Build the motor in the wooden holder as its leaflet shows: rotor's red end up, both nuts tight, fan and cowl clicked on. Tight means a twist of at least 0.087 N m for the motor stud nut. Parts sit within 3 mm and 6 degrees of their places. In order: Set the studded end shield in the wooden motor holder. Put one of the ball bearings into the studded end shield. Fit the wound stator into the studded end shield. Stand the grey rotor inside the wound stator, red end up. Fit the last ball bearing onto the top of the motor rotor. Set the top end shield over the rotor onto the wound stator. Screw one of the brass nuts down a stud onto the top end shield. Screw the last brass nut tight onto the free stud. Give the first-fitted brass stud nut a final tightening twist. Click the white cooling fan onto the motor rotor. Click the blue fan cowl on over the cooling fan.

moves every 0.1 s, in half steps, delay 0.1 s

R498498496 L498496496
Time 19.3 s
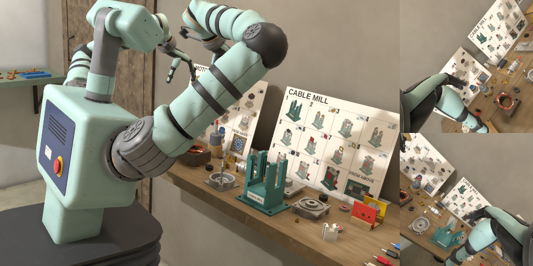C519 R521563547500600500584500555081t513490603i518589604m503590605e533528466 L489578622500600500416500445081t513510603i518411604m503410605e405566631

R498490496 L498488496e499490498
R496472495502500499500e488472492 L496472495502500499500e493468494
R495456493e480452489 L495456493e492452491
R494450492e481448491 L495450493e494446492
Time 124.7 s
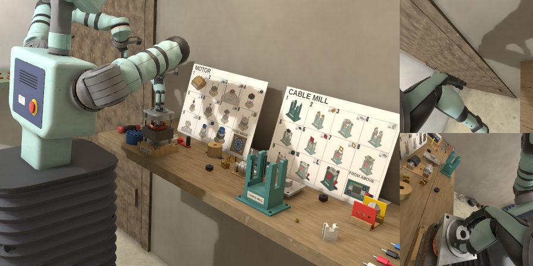C519 R469612649498600499512499401029t513519604i518560605m503561605e483552605 L423589723500600500512500401081t513510603i518411604m503410605e352532696

R498510496
R500508496
R500502496
hold
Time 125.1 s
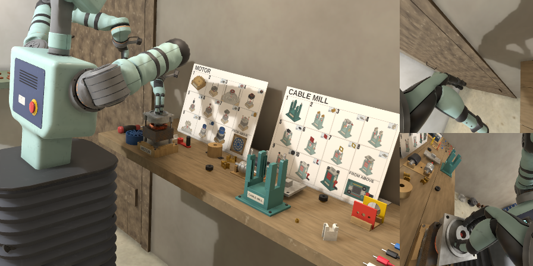C519 R469615649498600499512499401029t513519604i518560605m503561605e484554605 L423589723500600500512500401081t513510603i518411604m503410605e352532696

hold
R498502496
R498508496
R500518496
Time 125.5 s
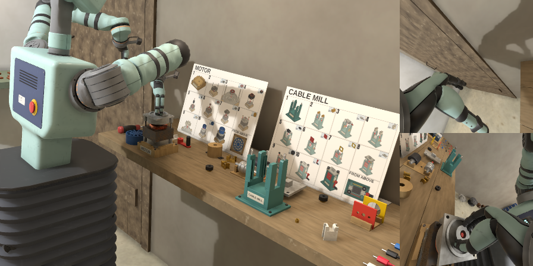C519 R469616649498600499512499401029t513519604i518560605m503561605e484554605 L423589723500600500512500401081t513510603i518411604m503410605e352532696

R500524496
R500518496
R499510498
R498504496
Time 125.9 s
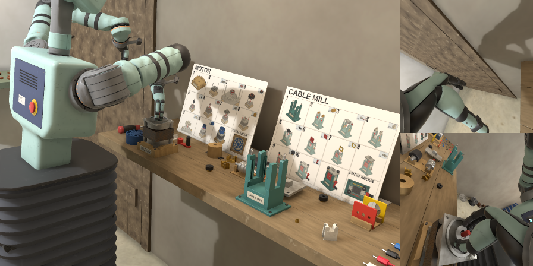C519 R469621649498600499512499401029t513519604i518560605m503561605e484557606 L423589723500600500512500401081t513510603i518411604m503410605e352532696

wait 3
R500498496t501508498i500495499m500497499
Rt501500500i500500501m500499500
Rt500499500i500501500m500501500
Rt500499500i500502500m500502500
R499500498t500499500i500503500m500503500
Rt500498500i500503500m500503500
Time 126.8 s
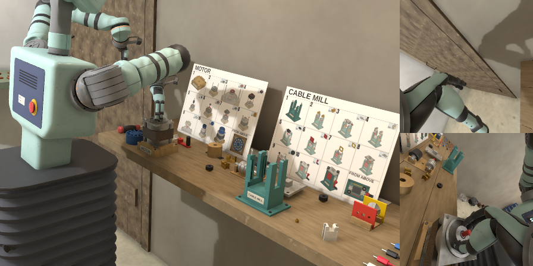C519 R469621649498600499512499401032t513516604i518561605m503562605e484558606 L423589723500600500512500401081t513510603i518411604m503410605e352532696

Rt500495500i500506500m500504500
Rt500494500
Ri499506500
Rt500495500
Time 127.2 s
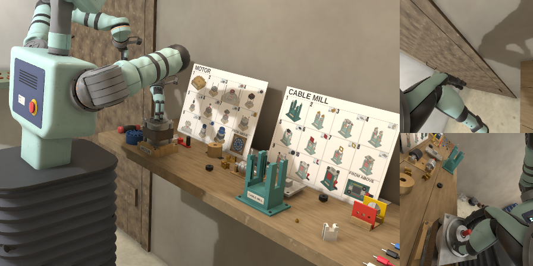C519 R469621649498600499512499401038t513515604i518565605m503565605e484558606 L423589723500600500512500401081t513510603i518411604m503410605e352532696

R500494496
R500486496t500494500i500504500
R500474496i500504500m500502500
R498460496t500498500i501500500
R498458496t500502500i500498500m501500500
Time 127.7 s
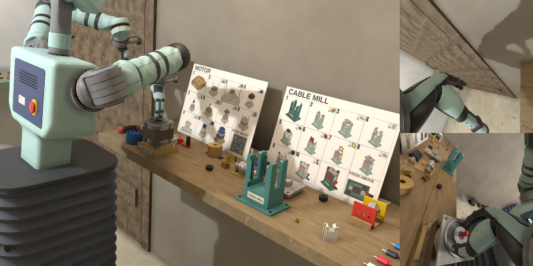C519 R469619649498600499512499401045t513510604i517569605m503566605e484556606 L423589723500600500512500401081t513510603i518411604m503410605e352532696

R500468496t500503500i500497500m500499500
R501480497
hold
hold
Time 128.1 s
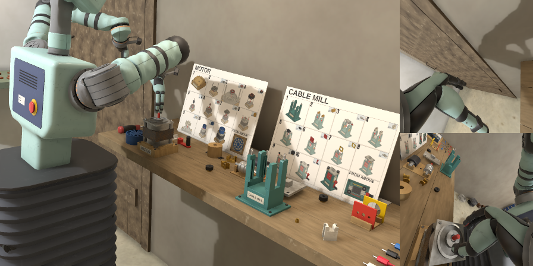C519 R469612649498600499512500401042t513512604i517567605m503566605e483551605 L423589723500600500512500401081t513510603i518411604m503410605e352532696

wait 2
Lm500501500
Li499500500m500513500
Li497500500m500540488
Li496500500m501547471
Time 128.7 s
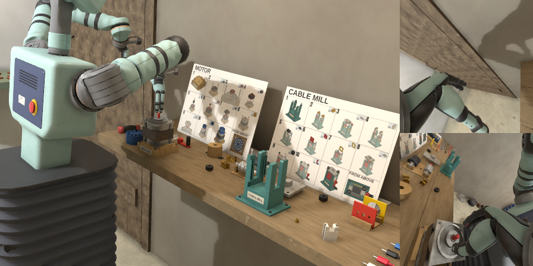C519 R469612649498600499512499401042t513512604i517566605m503566605e483551605 L423589723500600500512500401081t513510603i517411604m503418605e352532696

Li496500500m502537460
Lm502516468
hold
hold
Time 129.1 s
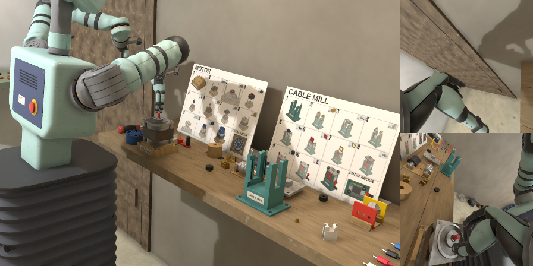C519 R469612649498600499512499401042t513512604i517566605m503566605e483551605 L423589723500600500512500401061t513511603i513412604m505463565e352532696

hold
R509496490 L505502496500486500500t500495501i500506501
R523494482 L512510493500468500500t500491500i500511496
R545492468502498499500 L526520489500446500500t500488495i500512491
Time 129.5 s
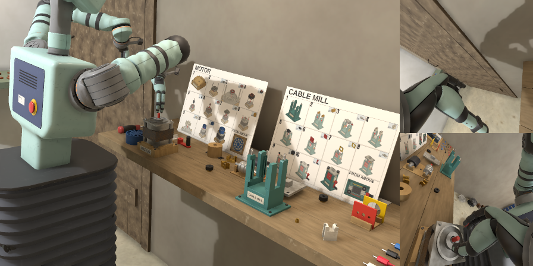C519 R470612648499600499512499401042t513512604i517566605m503566605e484551604 L424590723500600499520499402056t513508604i513416606m505463563e354532697

R566490455 L535528490500424500500t500487489i500509489
R580490447500498500500e550488449 L540532487501412502500t500488487i500508488
R584488443498496501500e548490443 L539536486503408501500t500489491i500510494
R584488441e543484443 L538536486503406501500t501489495i501510496
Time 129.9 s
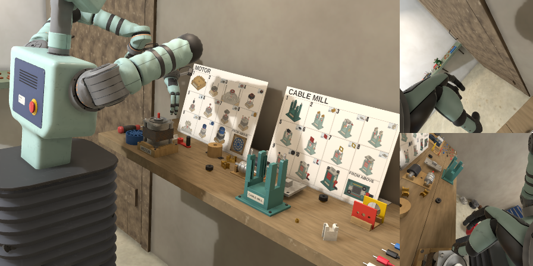C519 R485610638498600500513500401042t513512604i517566605m503566605e494548595 L432597721500600499571500430032t513492594i513431593m505463563e374532697

R584488441499496498500 L536538487500406500500t501490498i501509499
R584486441499496498500 L536536487500408500500t501490499i501505500
R584488441499496498500 L536538487502408499500t500499500i501505500
R585490440 L537538489502408499500t500496500
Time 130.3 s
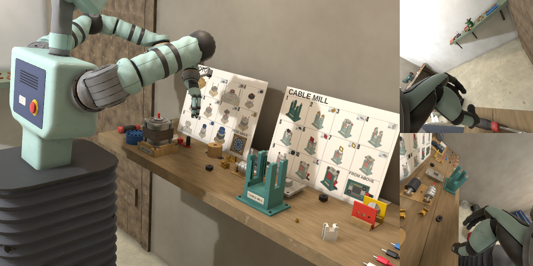C519 R504608626499600500516500401042t513512604i517566605m503566605e502544581 L440606719499600500600500495016t514480590i514441591m505463563e395542695

R586490442499496498500 L537538489502408499500t500501499i501505498m500500499
R586490442 L538540488501408497500t500501500i500501500m500501500
R586492442499496498500 L537542489501408497500t500499500
R586492442 L535542490501408497500t501493498i501507498m500500499
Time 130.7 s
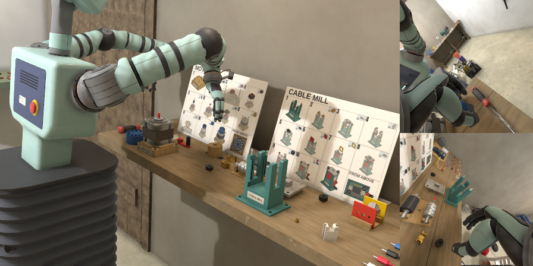C519 R523607613499600500518500402042t513512604i517566605m503566605e507540569 L449616716500600500579500562014t514480590i515444591m505463562e407557693

R586492442499496498500 L534542488499406498500t500499500i499500501m499500500
R584494443 L532542489500406500500t500497499i500502499
R584496443501496497500 L532544489502408499500t500501501i499496501m500500501
R586498442501496497500 L534546488503406497500
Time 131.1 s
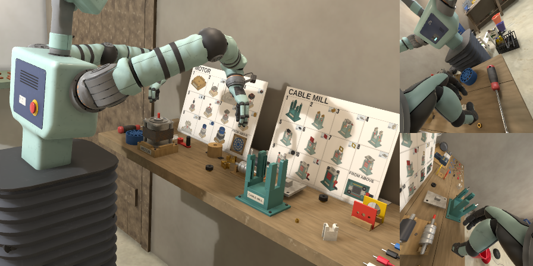C519 R542606600499600500521500402042t513512604i517566605m503566605e509539559 L458626714498600500519501598009t514477590i515446591m505464562e409571694

R584500443499496498500e514524481 L537546489503404497500t500501501e432560533
R578506448498496496500 L537546491502406495500
R567514454 L536548493502406495500
R544516471501498497500 L534550492502412495500
